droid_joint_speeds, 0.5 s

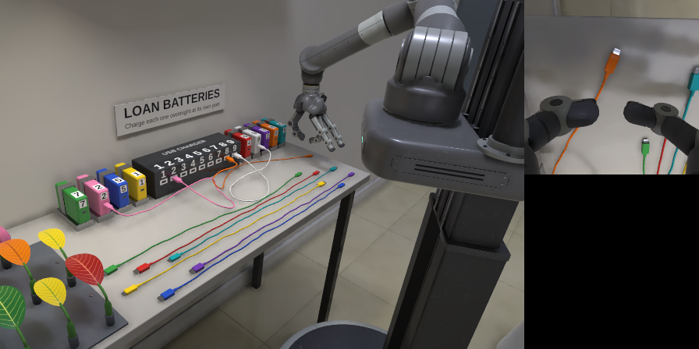R joints 100 74 55 93 128 -70 31, 315 -506 71, -6 3 -100, -87 50 7, 22, tips 0 -24 157, 30 124 157, 0 22 160, -30 125 157. Torso joints 868. Base. Camera 223 848 608, 16 -88 -46, -97 -22 8

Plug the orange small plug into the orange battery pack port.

[-0.05, -0.02, -0.10, -0.05, 0.08, 0.10, 0.35, 0.85, 0.000, 0.000, 0.000, 0.000, 0.000, 0.000, 0.000, 0.000, 0.000, 0.000, 0.000, 0.000, 0.000, 0.000, 0.000, 0.000]
